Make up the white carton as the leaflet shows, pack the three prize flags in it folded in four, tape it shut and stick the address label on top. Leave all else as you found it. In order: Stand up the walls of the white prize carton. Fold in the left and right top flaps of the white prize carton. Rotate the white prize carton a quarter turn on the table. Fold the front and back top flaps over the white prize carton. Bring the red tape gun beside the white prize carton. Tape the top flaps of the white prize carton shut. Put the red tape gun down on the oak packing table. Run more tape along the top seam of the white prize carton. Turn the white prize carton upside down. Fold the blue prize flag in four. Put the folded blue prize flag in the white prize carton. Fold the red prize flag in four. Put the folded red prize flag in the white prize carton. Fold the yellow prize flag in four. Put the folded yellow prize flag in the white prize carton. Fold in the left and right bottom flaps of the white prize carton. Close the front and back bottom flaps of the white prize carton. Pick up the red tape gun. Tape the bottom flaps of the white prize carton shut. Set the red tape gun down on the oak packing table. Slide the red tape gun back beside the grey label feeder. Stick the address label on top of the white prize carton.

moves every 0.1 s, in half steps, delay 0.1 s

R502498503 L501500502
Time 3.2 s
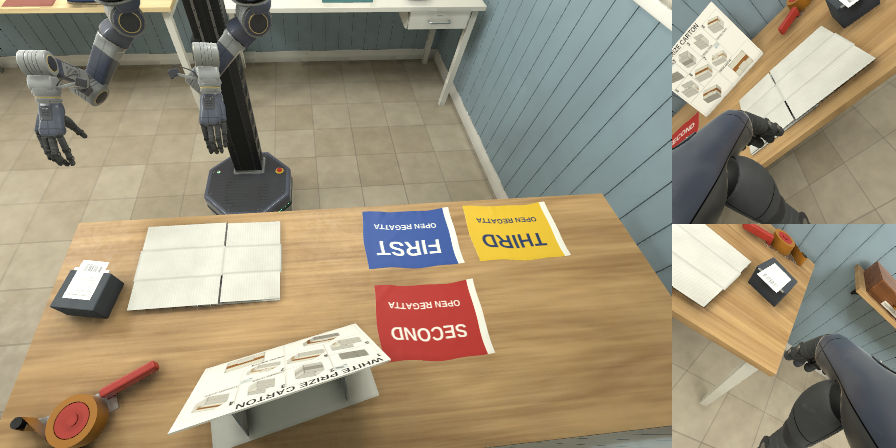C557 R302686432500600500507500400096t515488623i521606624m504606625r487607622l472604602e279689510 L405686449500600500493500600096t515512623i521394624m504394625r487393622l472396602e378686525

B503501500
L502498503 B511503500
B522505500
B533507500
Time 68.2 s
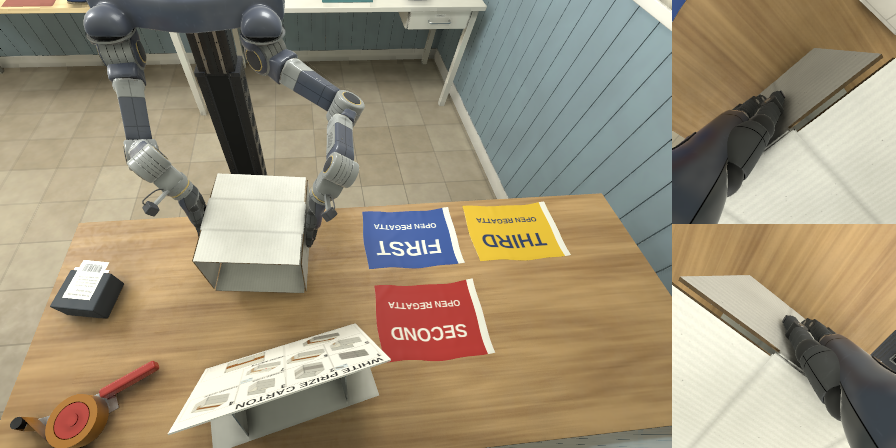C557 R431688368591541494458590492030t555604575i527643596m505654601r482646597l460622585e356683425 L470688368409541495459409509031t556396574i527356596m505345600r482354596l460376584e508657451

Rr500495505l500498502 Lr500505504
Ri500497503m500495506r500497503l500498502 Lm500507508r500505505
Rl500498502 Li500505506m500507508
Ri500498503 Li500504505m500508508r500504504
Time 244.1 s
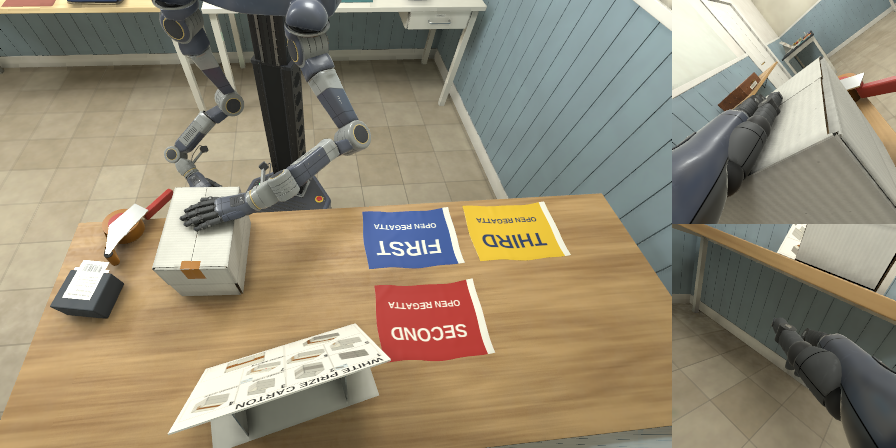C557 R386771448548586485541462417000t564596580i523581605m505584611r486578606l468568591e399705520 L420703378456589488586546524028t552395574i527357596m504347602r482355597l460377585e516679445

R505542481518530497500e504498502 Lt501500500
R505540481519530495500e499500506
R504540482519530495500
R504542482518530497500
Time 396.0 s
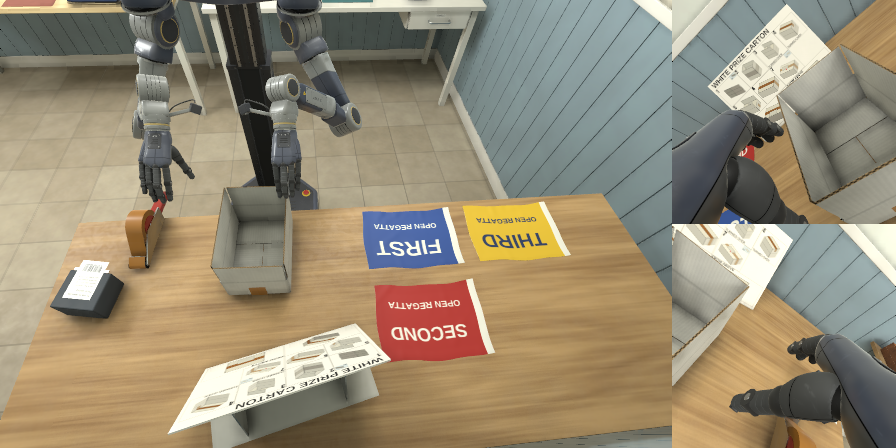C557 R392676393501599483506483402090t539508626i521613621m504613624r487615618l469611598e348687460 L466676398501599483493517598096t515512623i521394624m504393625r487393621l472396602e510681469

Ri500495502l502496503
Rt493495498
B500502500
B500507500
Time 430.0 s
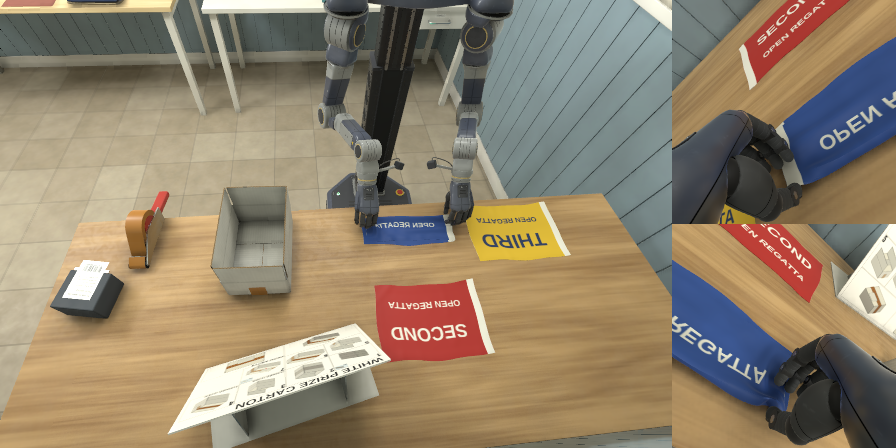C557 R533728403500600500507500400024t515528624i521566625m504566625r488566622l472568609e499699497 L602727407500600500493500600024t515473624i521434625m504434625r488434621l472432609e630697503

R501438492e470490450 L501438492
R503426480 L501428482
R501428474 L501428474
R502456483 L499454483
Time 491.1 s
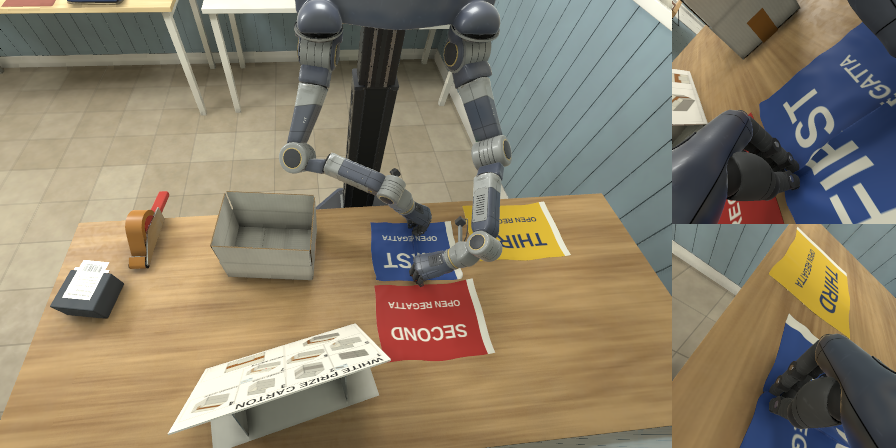C557 R571733399500600500600500501000t515538626i521552626m504552626r487547622l473549609e474682425 L571733354500600500600500501000t515462626i522449626m504449627r487453622l472451609e618670423

R501482502 L502484503
R501462502 L502464503
R501452502 L501452504
R501452504 L499452506
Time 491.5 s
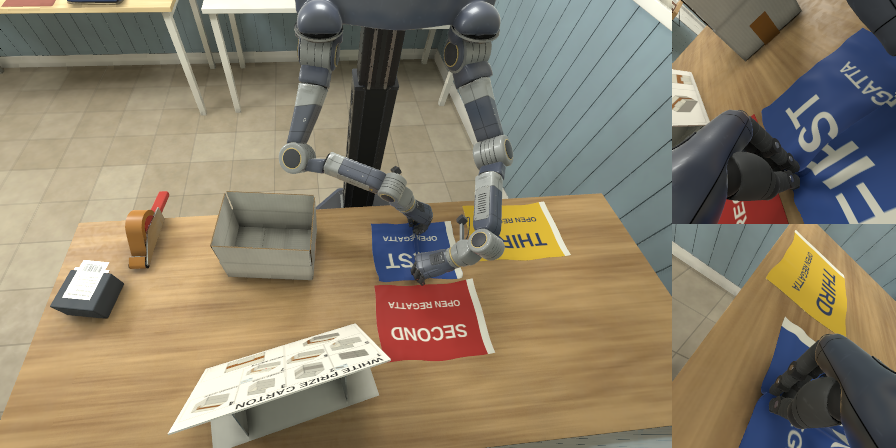C557 R572729399500600500600500501000t515538626i521552626m504552626r487547622l473549609e474681424 L572729354500600500600500501000t515462626i523449626m504450627r487453622l472451609e619669424

R500452507 L503452508500498500500
R502454509500498500500 L504454509
R503454508 L507454510500498500500
R504454509500498500500e503480478 L507454510
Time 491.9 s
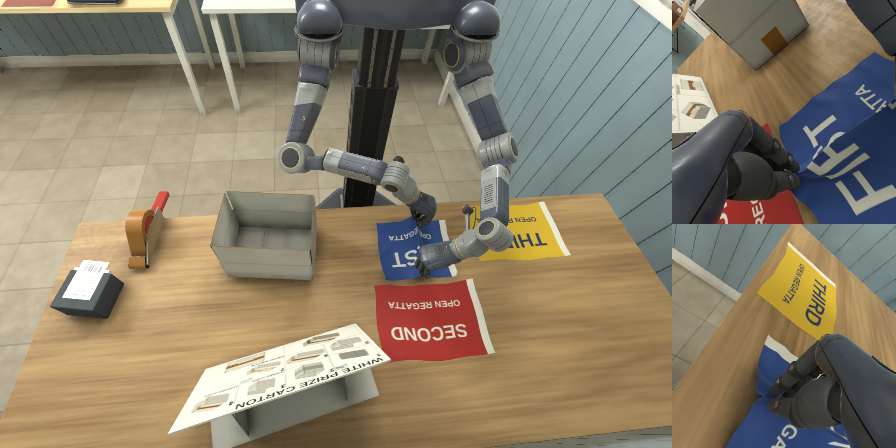C557 R572719400500600500600500501000t515538626i521552626m504552626r487547622l473549609e474678422 L572719356500600500600500502000t515462626i523449626m504451627r487453622l472451609e623668425

R503454510501496502500 L507454510500498500500
R503456510 L506454511e517486499
R504454509 L506456511500498500500e517484499
R503454510500498500500 L506456511500496500500
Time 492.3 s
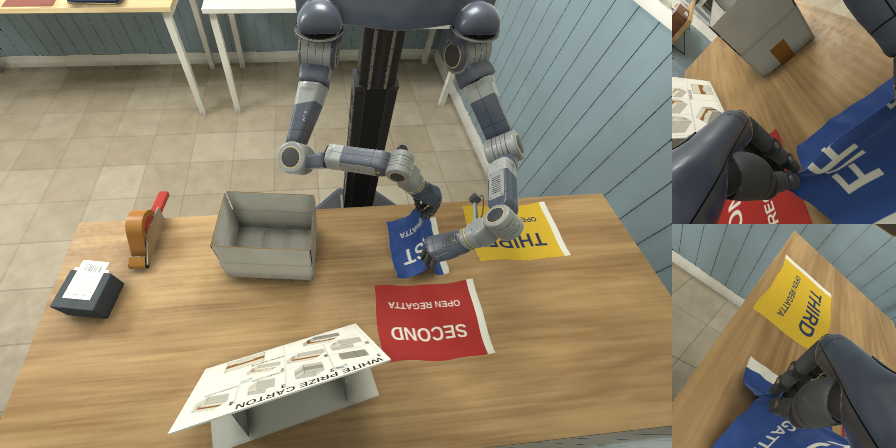C557 R573708402499600500600501503000t515538626i521552626m504552626r487547622l473549609e474674417 L574708357500600500600500503000t515462626i523449626m504451627r487453622l472451609e627667426

R503456510 L506454511
R504454509500498500500 L507454510502498499500
R503454510500498500500 L508456511
R502454509500498500500 L506456511500498500500
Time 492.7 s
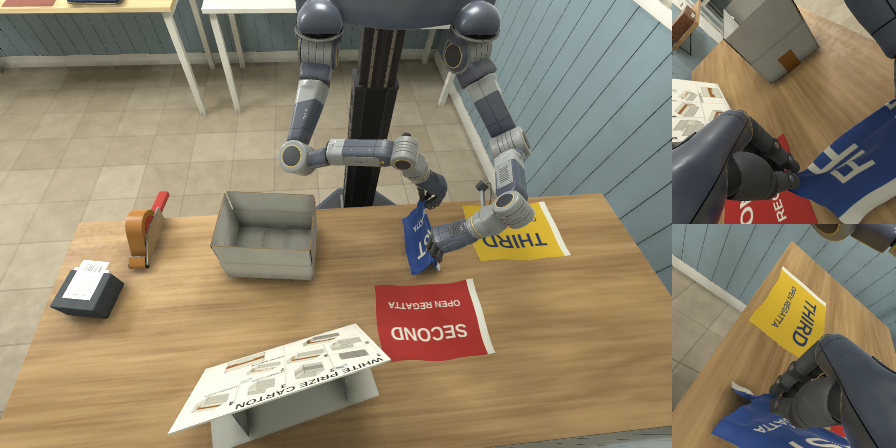C557 R574698403499600500600501505000t515538626i521552626m504552626r487547622l473549609e476670413 L576699359500600500600500505000t515462626i523449626m504451627r487453622l472451609e630664426

R503456510502498499500 L506454511
R504458509500498500500 L507458510500498500500
R502474506500498500500 L503474508
hold
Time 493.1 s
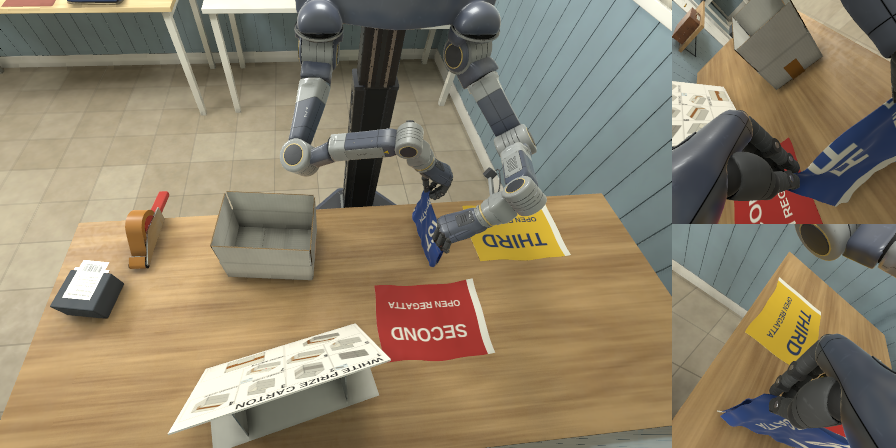C557 R575689405500600500600500506000t515538626i521552626m504552626r487547622l473549609e478666410 L578689361500600500600500507000t515462626i523449626m504451627r487453622l472451609e632662426

hold
hold
hold
hold
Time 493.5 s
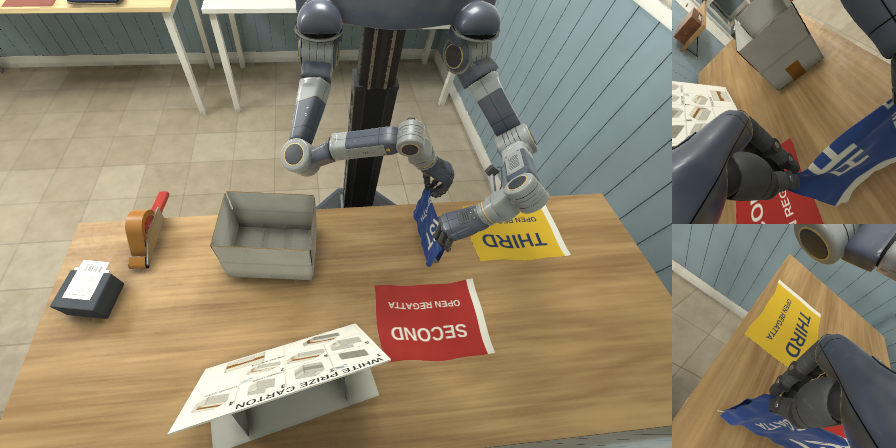C557 R575688405500600501600500507000t515538626i521552626m504552626r487547622l473549609e479665410 L578688361500600500600500507000t515462626i523449626m504451627r487453622l472451609e632662426

hold
hold
hold
hold
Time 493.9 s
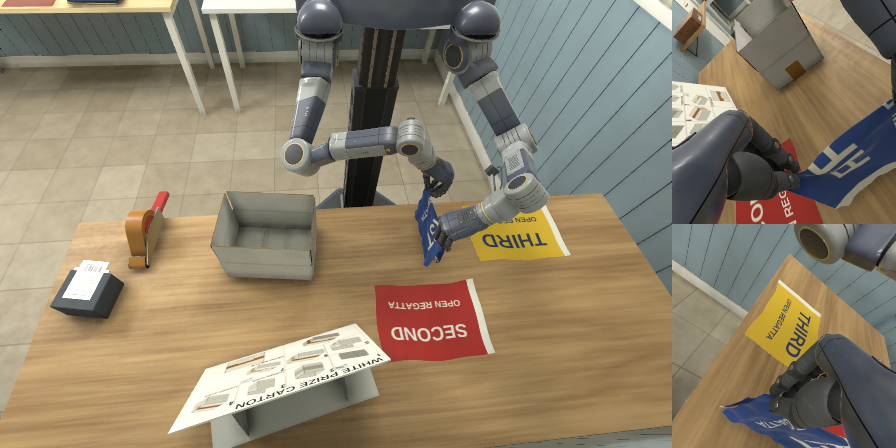C557 R575688405500600501600500507000t515538626i521552626m504552626r487547622l473549609e479665410 L578688361500600500600500507000t515462626i523449626m504451627r487453622l472451609e632661426

hold
hold
hold
hold
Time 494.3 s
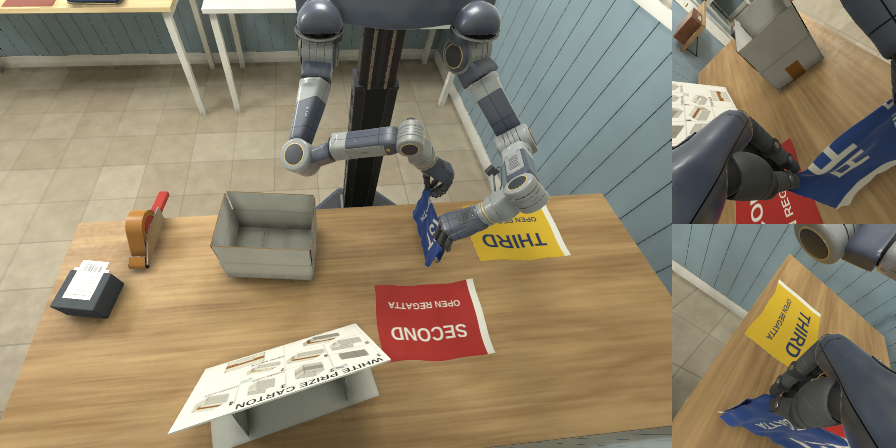C557 R575688405500600501600500507000t515538626i521552626m504552626r487547622l473549609e479665410 L578688361500600500600500507000t515462626i523449626m504451627r487453622l472451609e632662426

hold
hold
hold
hold
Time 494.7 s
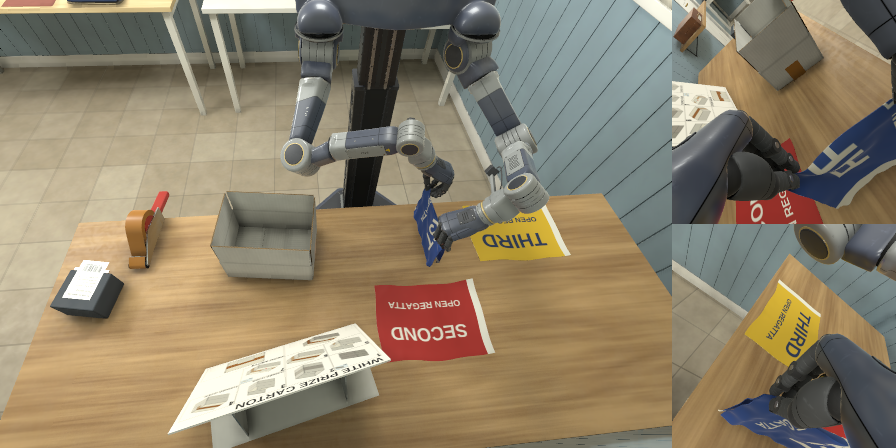C557 R575688405500600501600500507000t515538626i521552626m504552626r487547622l473549609e479665410 L578688361500600500600500507000t515462626i523449626m504451627r487453622l472451609e632662426

hold
hold
hold
hold
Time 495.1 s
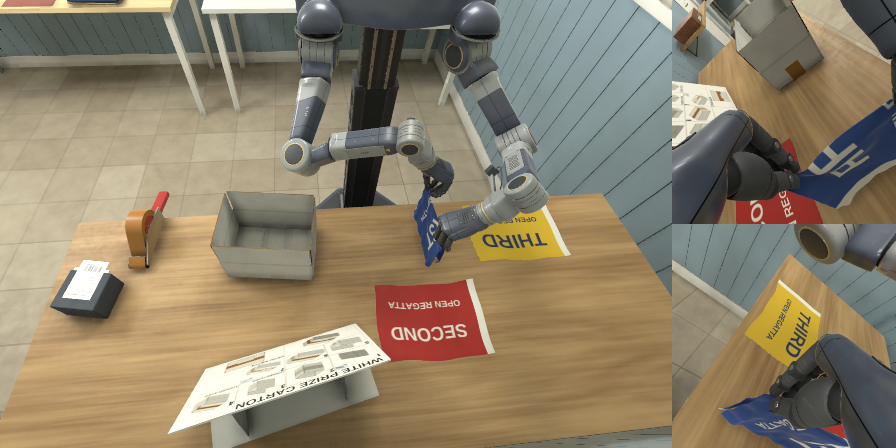C557 R575688405500600501600500507000t515538626i521552626m504552626r487547622l473549609e479665410 L578688361500600500600500507000t515462626i523449626m504451627r487453622l472451609e632662426

hold
hold
hold
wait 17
R494520502e489506506 L494520502
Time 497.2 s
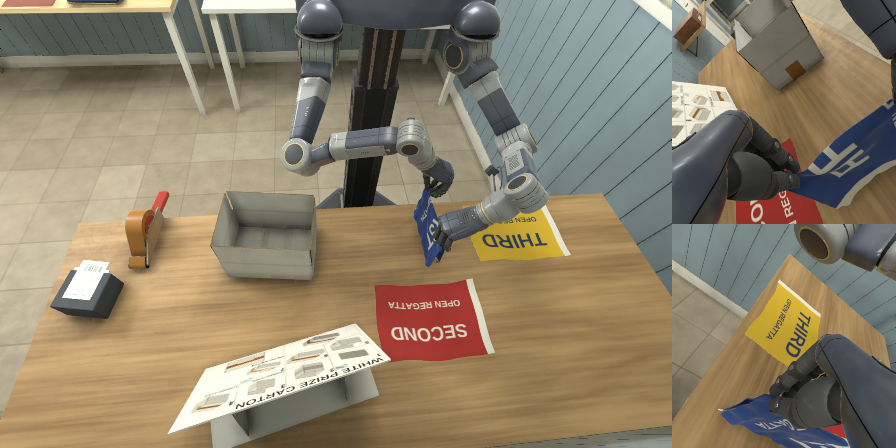C557 R575688405500600501600500507000t515538626i521552626m504552626r487547622l473549609e479665410 L578688361500600500600500507000t515462626i523449626m504451627r487453622l472451609e632662426

R487542503 L488542501
R478548501 L480548500e490514503
R473546501 L473546501
R467542500 L467542500
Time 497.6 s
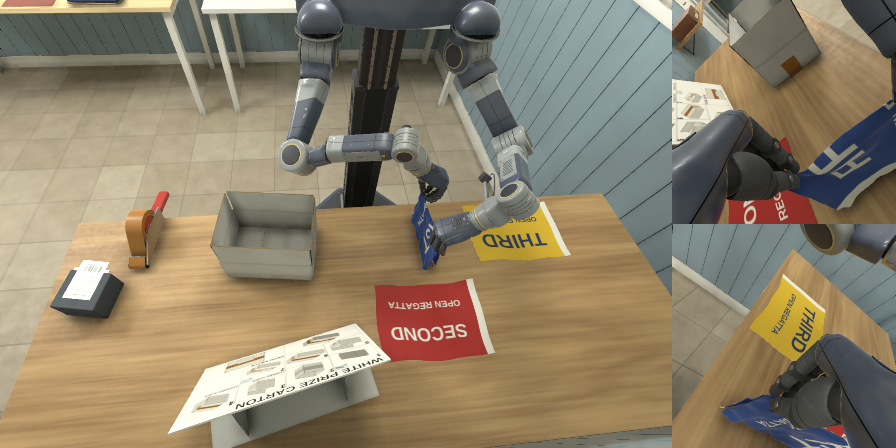C557 R573695405500600501600500507000t515538626i521552626m504552626r487547622l473549609e475669413 L576696361500600500600500507000t515462626i523449626m504451627r487453622l472451609e631664427

R464538499 L464538499
R463538501 L464536499
R462538499 L463538501
R463536498 L463538501
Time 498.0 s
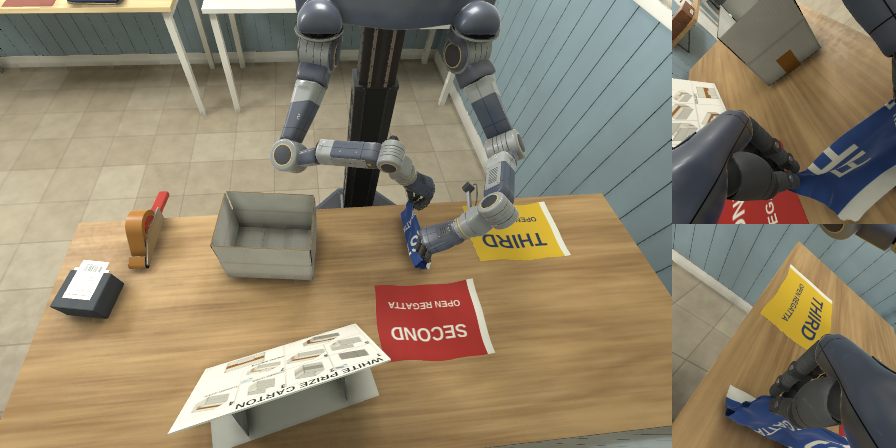C557 R565705405500600501600500507000t515538626i521552626m504552626r487547622l473549609e468675420 L568705360500600500600500507000t515462626i523449626m504451627r487453622l472451609e627667427

R464536499e470514530 L464536499
R463538501e470514530 L464536499
R463538501 L462536499
R463536498 L462538499
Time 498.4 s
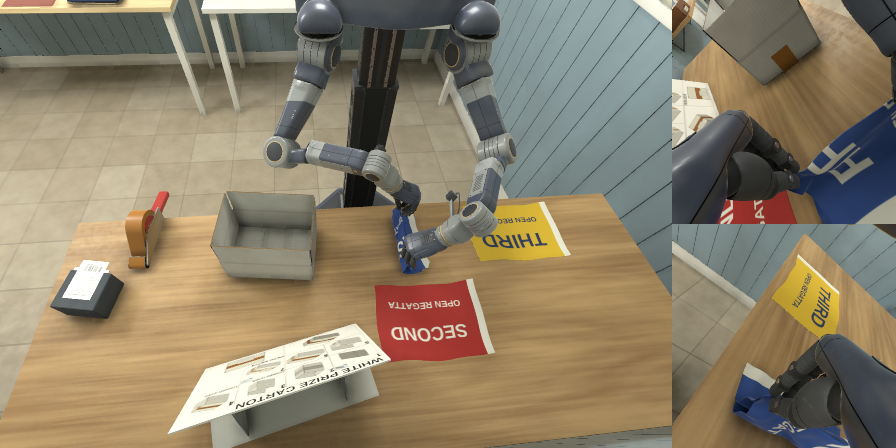C557 R556714404500600501600500507000t515538626i521552626m504552626r487547622l473549609e460680430 L559715360500600500600500507000t515462626i523449626m504451627r487453622l472451609e620671425

R463538498 L464538499
R463538501 L466536501
R463536501 L464536499
R462536499 L462534499e473498488
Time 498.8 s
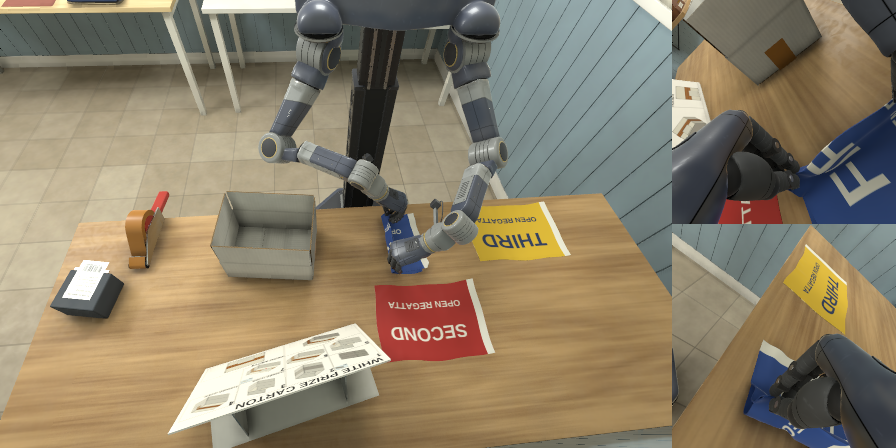C557 R549722404500600501600500507000t515538626i521552626m504552626r487547622l473549609e457683436 L552722359500600500600500507000t515462626i523449626m504451627r487453622l472451609e616672424

R460534498 L460532500
R457528500 L459528499
R457520500t502519493i499488495 L457522500
R473510501t501512495i499494497m500498498r500504500l499504501 L473510501t501485495i498505498m500500498r500496500l499495501
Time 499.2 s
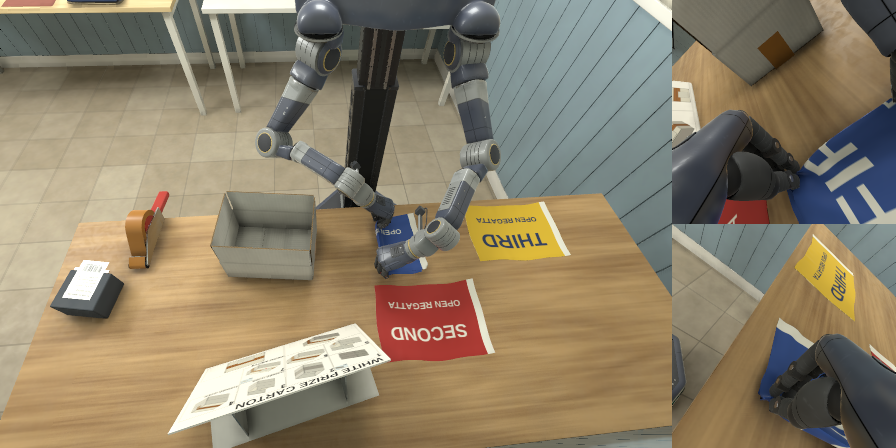C557 R540729403500600501600500507000t515538626i521552626m504552626r487547622l473549609e453685444 L543730359500600500600500507000t515462626i523449626m504451627r487453622l472451609e609672422

R491504502t500499498i500507501m500507499r500513501l499511501 Lt500499498i499492501m500491499r500487500l499490501
Rt500490499i499510499m500512499r500516500l499520501 Lt500509498i500486501m500490498r500484500l499484501
Rt500488500i500516500m500512500r500511500l500515500 L501498502t501511498i499484499m501487499r501489500l500488500
Ri500509499r500508500l501507499 Li499489498m500490500r500492500
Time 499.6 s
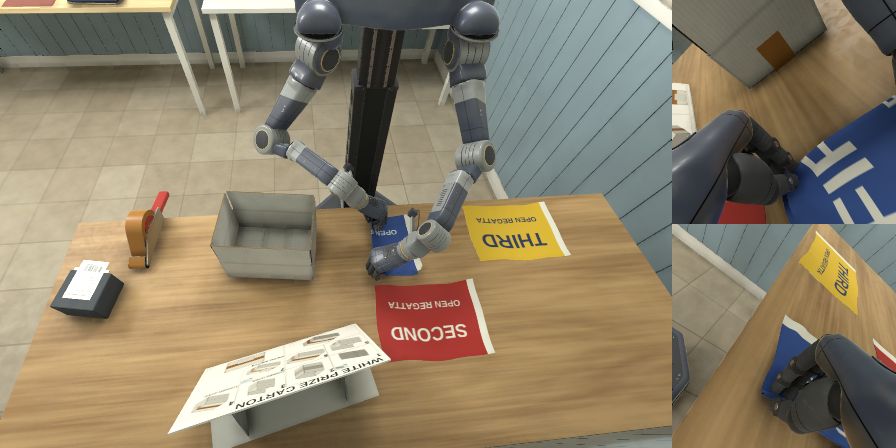C557 R536731403500600501600500507006t515537624i521557626m504559625r487558622l471560610e451685447 L539731359500600500600500507003t515462625i522444627m504443625r487442622l471441610e606672421

Rt500496500r500504500l501502499 Lt500505500i499495499m500494501l501495499
Ri500499500 Li500499500
R501496502 L502494503r500499500l501498500
R501482502 L510470503
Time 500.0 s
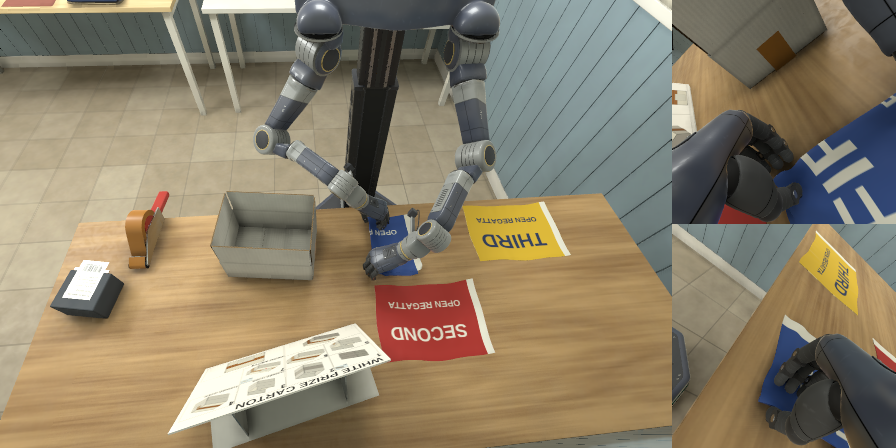C557 R536731403500600501600500507024t515527624i521566626m504566626r487566622l472568610e452685447 L539731359500600500600500507024t515473624i521434625m504434625r487434622l472432609e606672421

R500466500e492486486 L520448503t500499500
R495462496m500499500e489484483 L539454505
R490464493e491486484 L557472509
R486468488 L568482511
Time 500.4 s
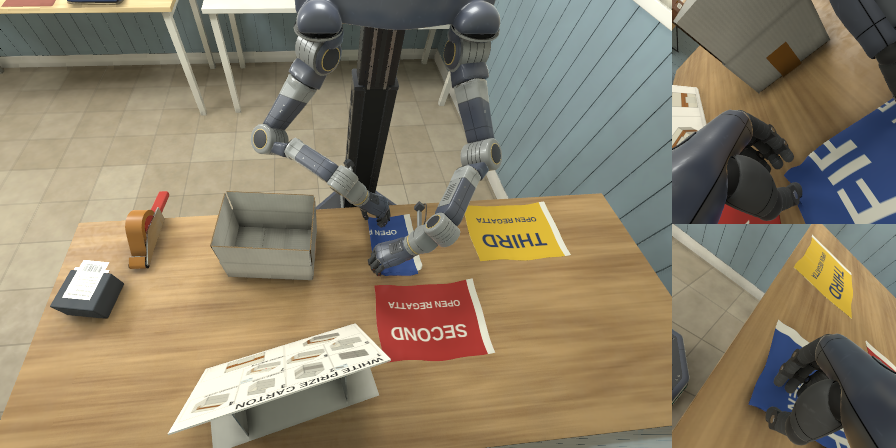C557 R535724402500600500600500506024t515527624i521566626m504566626r487566622l472569610e449682444 L545723359500600500600500507023t515472624i521434625m504434625r487434622l473432609e614671423

R482472483 L570482509
R480474480 L567484509
R480478477 L567484509e538498516
R487480473 L568484513e539496518
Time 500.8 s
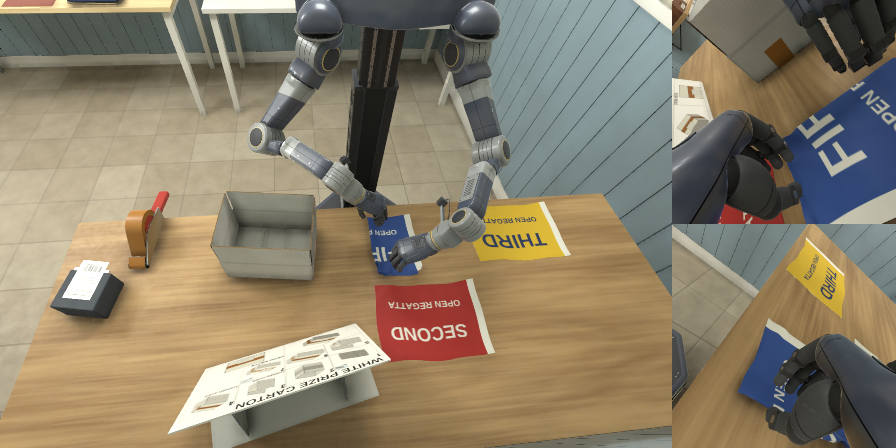C557 R532719398500600501600500507023t515527624i521566626m504565626r487566622l472569610e448680442 L559719360500600500600500507023t515472624i521434625m504434625r487434622l473432609e620672427

R494482469 L564484521
R500484467 L550484540
R503486465 L538484554
R505488464 L532484561
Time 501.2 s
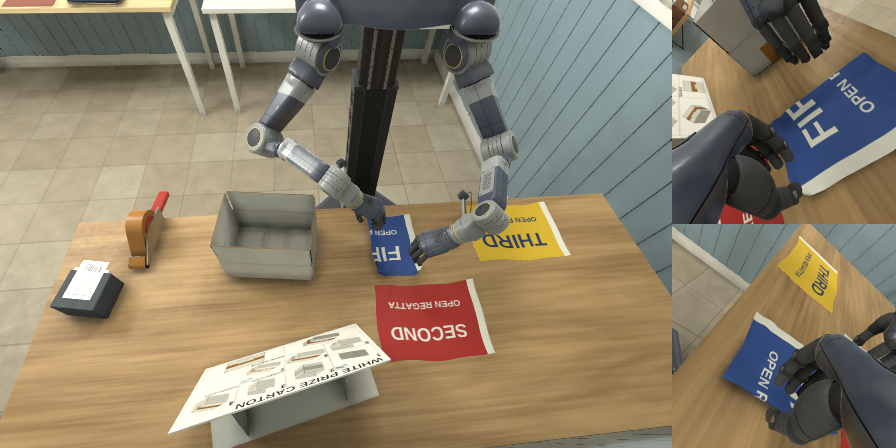C557 R530715391500600501600500507023t515527624i521566626m504565626r487566622l472569610e448677436 L572716365500600500600500507023t515472624i521434625m504434625r487434622l473432609e629674434

R506488465 L527484565
R506488465 L527484565
R504488469 L525486559e518514547
R501492482 L515492536
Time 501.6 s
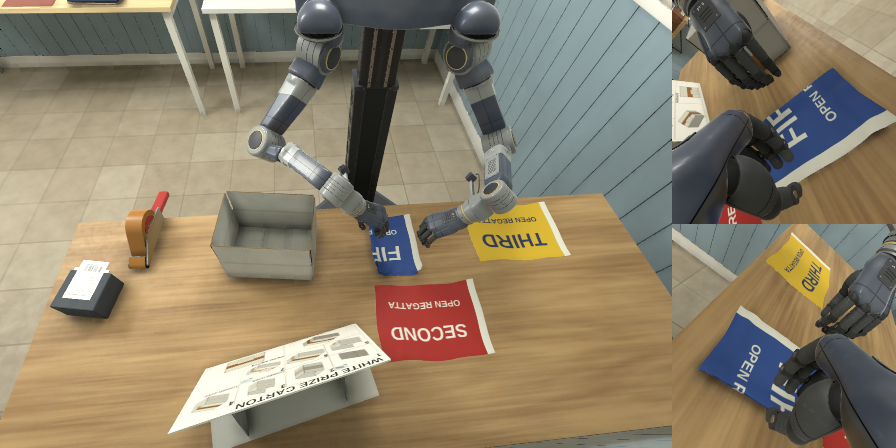C557 R531712382500600501600500507023t515527624i521566626m504565626r487566622l472569610e451672428 L580712381500600499600500507023t515472624i521434625m504434625r487434622l473432609e635680449

R501498494
L498500504
hold
hold
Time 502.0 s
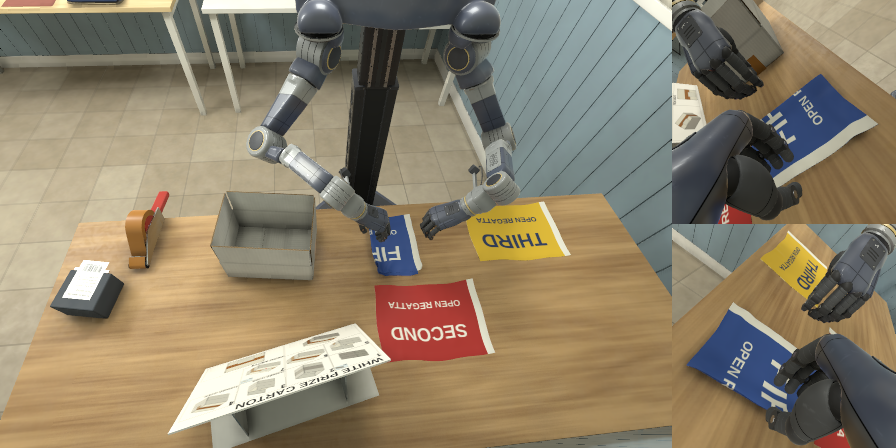C557 R532711380500600501600500507023t515527624i521566626m504565626r487566622l472569610e451672427 L581712384500600500600500507023t515472624i521434625m504434625r487434622l473432609e635680450

L501498502
hold
R500500503 L503498500
hold
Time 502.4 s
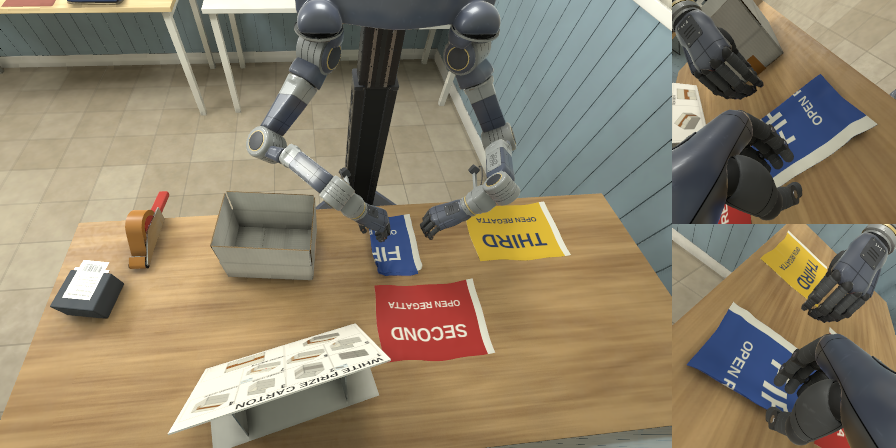C557 R532711380500600501600500507023t515527624i521566626m504565626r487566622l472569610e451672428 L581712384500600500600500507023t515472624i521434625m504434625r487434622l473432609e635680450

hold
L500500503
hold
R502502503500506500500t500496500i500504500m500505500r500505500l500504500 L495504504500492500500t500504500i500496500m500496500r500496500l500496500
R505510504500518500500e494508512 L490510503500478500500
R505514504499526498500 L485514504500470500500
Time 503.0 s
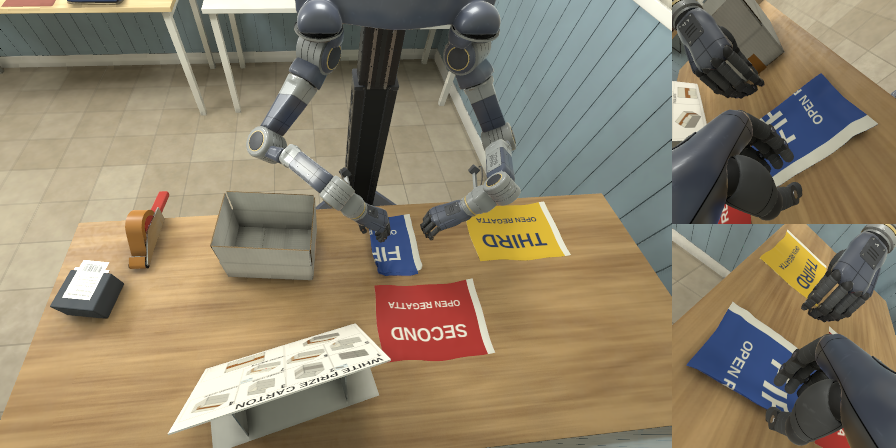C557 R532712380500600501600500505025t515527624i521566626m504566626r487567622l472570610e451673428 L581712384500600500600500509025t515473624i521433625m504433625r487433622l473431609e635681451

R507516502499528498500r500501500 L484516505500468500500
R507516502498530501500 L484516505499466498500t500501500
R508516504498530501500 L484516505499466498500
R508516504500528500500 L484516502498468501500
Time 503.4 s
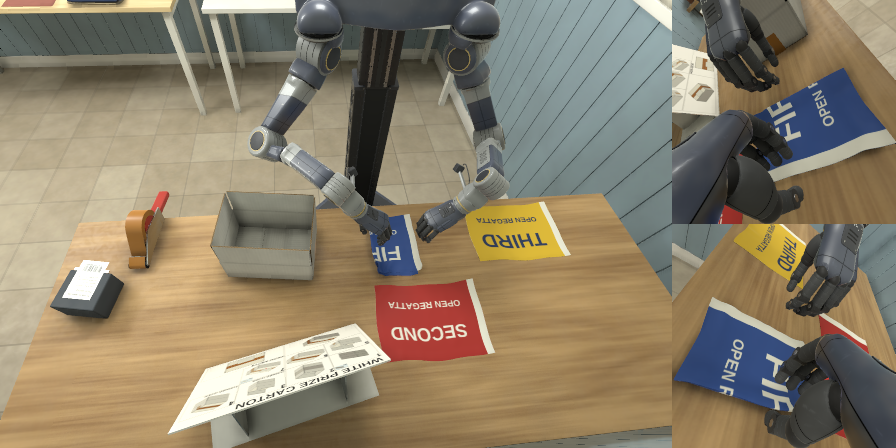C557 R533716380500600500599500483032t515524624i521570626m504570626r487571622l472572610e451676433 L578716384501600500594499533031t515476624i521430625m504430625r487430622l473428609e631687458

R508516501500528500500 L482516503498468501500
R507516502500528500500 L484516505500466500500
R507516502500528500500 L485516504500466500500
R507516502500528500500e509516518 L485516504499468498500e471516527
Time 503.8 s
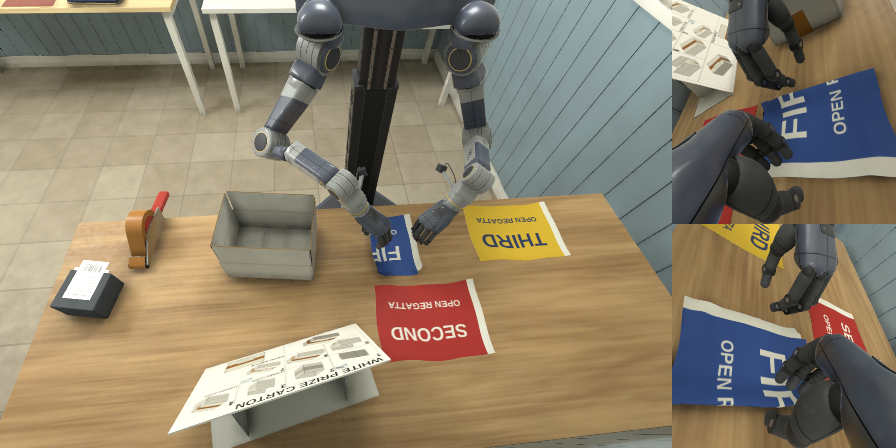C557 R535719381500600501593500462032t515524624i521570626m504570626r487571622l472572610e453681438 L574720385500600500583500556031t515476624i521430625m504430625r487430622l473428609e624692465

R508516504498528501500e512516519 L484516505499468498500
R508516504498528501500e516520521 L482516503500468500500
R508516501500528500500 L482516503500468500500
R508516501500528500500 L484516505500468500500
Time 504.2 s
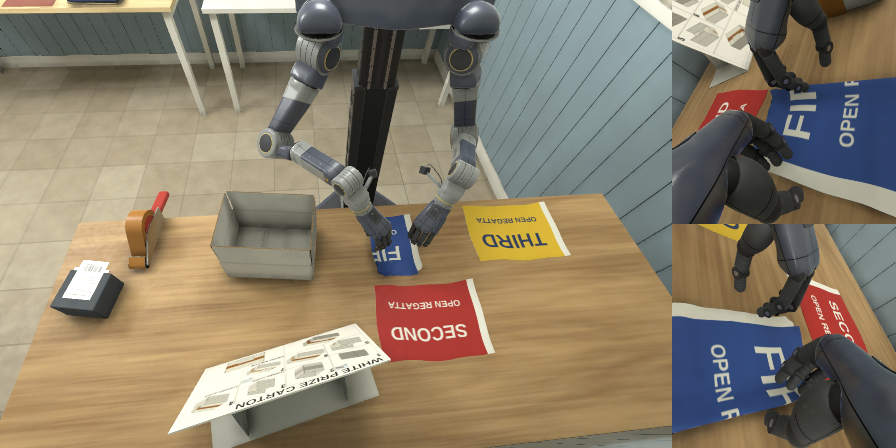C557 R537723381500600500582500443032t515524624i521570626m504570626r487571622l472572610e456685443 L571724385500600500566500576031t515476624i521430625m504430625r487430622l473428609e616696472

R508516504498528501500 L485514504498468501500
R505512504498522501500 L488512504499474498500
R502506503500510500500 L495506504499488498500
L498500501
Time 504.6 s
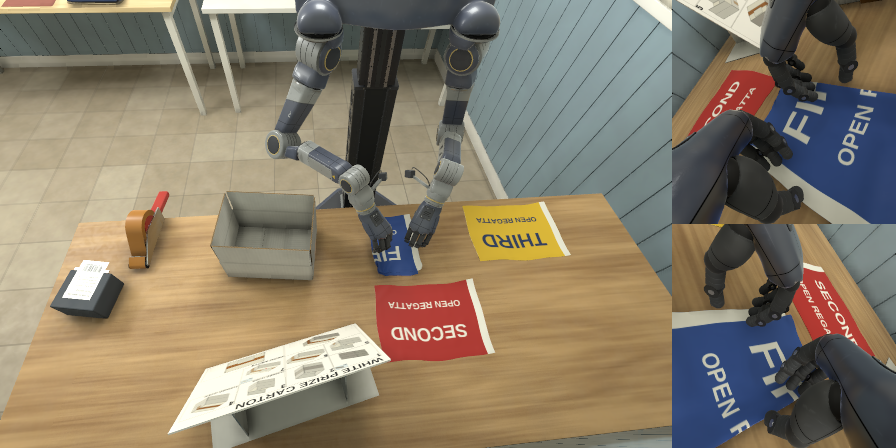C557 R538727381500600500569500427032t515524624i521570626m504570626r487571622l472572610e460690447 L568727386500600500546500589031t515476624i521430625m504430625r487430622l473428609e605699477

hold
hold
hold
hold
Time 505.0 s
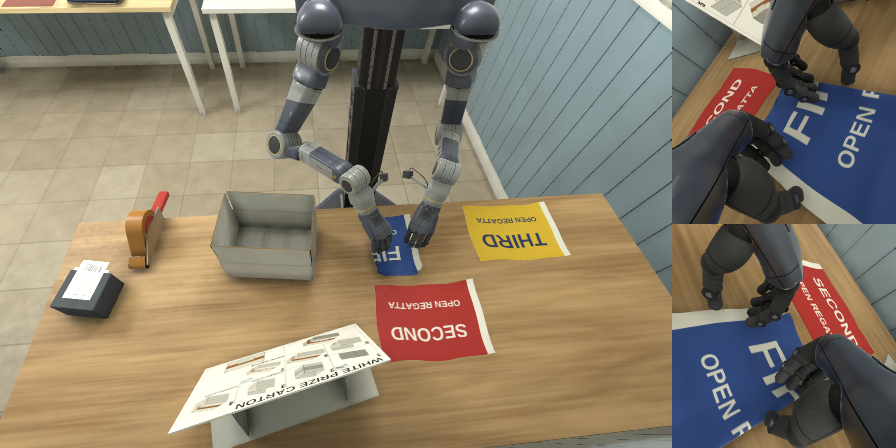C557 R538727381500600501568501427032t515524624i521570626m504570626r487571622l472572610e461690448 L567727385500600500546500589031t515476624i521430625m504430625r487430622l473428609e605699478

L498502504
hold
hold
hold
R501510502 L501510502
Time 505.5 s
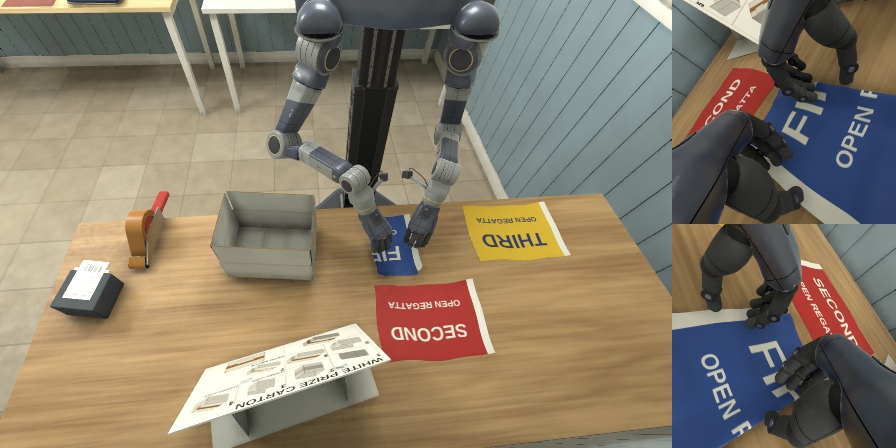C557 R538727381500600501568501427032t515524624i521570626m504570626r487571622l472572610e461690448 L567728386500600500546500589031t515476624i521430625m504430625r487430622l473428609e604699478

R501522502 L500522503
R500528503 L500526503
R500526503 L500524503
R500514503 L501514502
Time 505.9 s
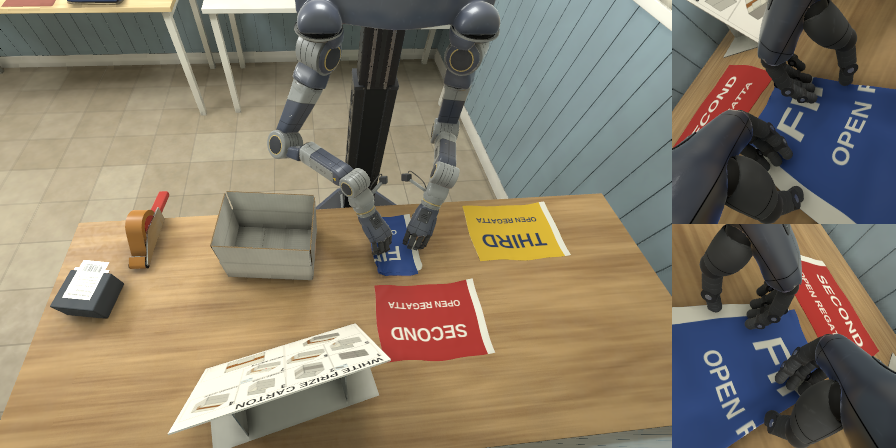C557 R538731381500600501568501427032t515524624i521570626m504570626r487571622l472572610e461691449 L567732386500600500546500589031t515476624i521430625m504430625r487430622l473428609e601699480

hold
L500504503
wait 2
R498502501
Ri500501499
Rm501499499
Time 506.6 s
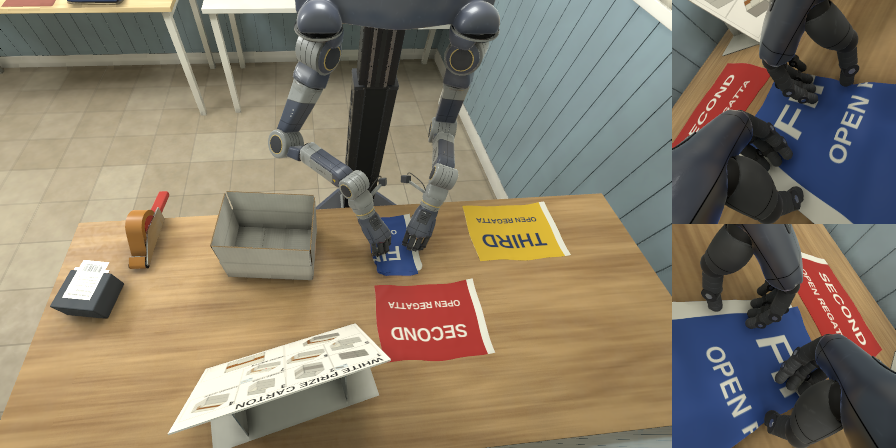C557 R538733381500600500568500427032t515524624i521570625m504570625r487571622l472572610e462691450 L567733386500600499546500589031t515476624i521430625m504430625r487430622l473428609e600699481

Rt500504500i500495500m501495500r500495500l500496500 Lt501496500i500503500m500504500r500504500l500504500
Rt500505500i500497500m500495500l500495500 Lt500495500i500504500m500505500r500505500l500505500
Ri500496500r500494500l500495500 Li500504500m500505500r500505500l500505500
Rt500504500i500495500m500495500r500494500l500494500 L501502502t500495500i500505500m500505500r500505500l500505500
R498502501t500504500i500496500m500495500r500494500l500494500 Lt500495500i500505500m500505500r500505500l500505500
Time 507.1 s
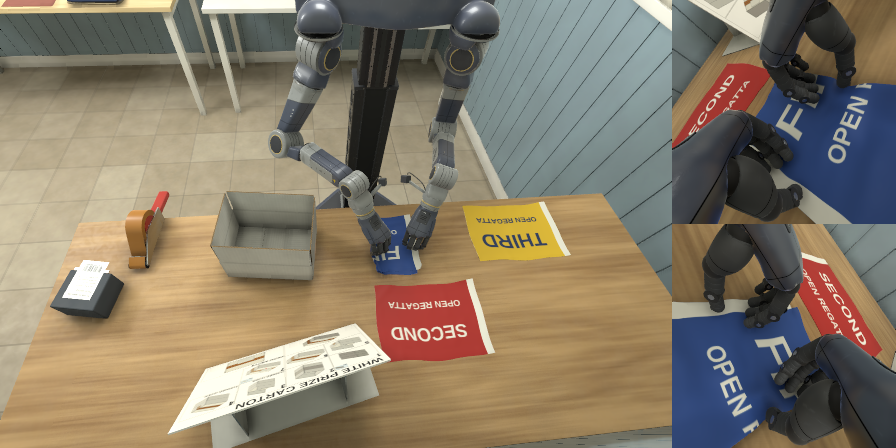C557 R538733381500600500568500427024t515528624i521567625m504566625r487566622l472568610e462691450 L567733386500600499546500589025t515473624i521433625m504434625r487434622l472433609e600699481

Rt500504500i500495500m500495500r500494500l500494500 L502504503i500505500m500505500r500505500l500505500
Rt500504500i500495500m500495500r500494500l500494500 Lt500495500i500506500m500506500r500505500l500506500
Rt500504500i500494500m500495500r500494500l500494500 Lt501495500i500506500r500505500l500506500
R498504501t500504500i499493499m500495500r500494500l501494500 Lt501495500i500506500m500501500r500506500l500506500
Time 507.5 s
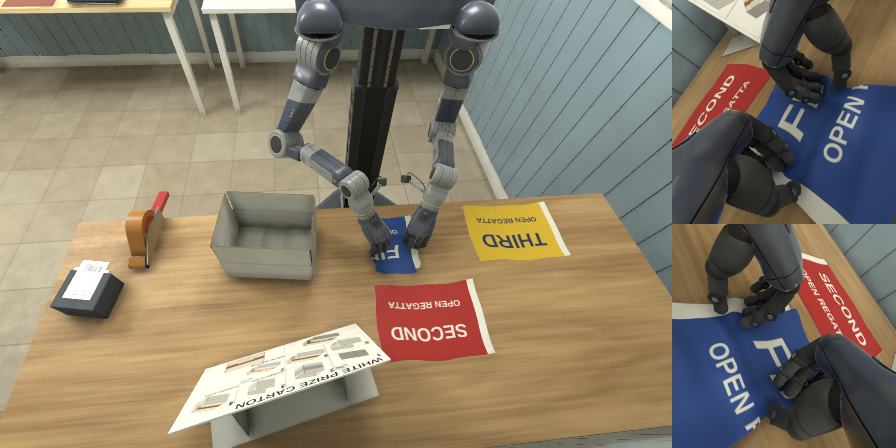C557 R539733381500600500568500427016t515532624i522564626m504561625r487558622l472560610e462691450 L567733386500600499546501589016t514469625i521438626m504438626r487441622l472439609e600699481

Rt500504500i499497499m500495500r500494500l501494500 Lt500494500i500506500m500500499r500506500l500506500
Rt500505500m500494500r500494500l500494500 L504504502t500494499i500507499r500506500l500506500
Rt500505500m500494499r500495499l500494499 Lt500493499i500508499r500506500l501506500
Rt500505500m500494500 L501504502t500494500i500508499r500505500
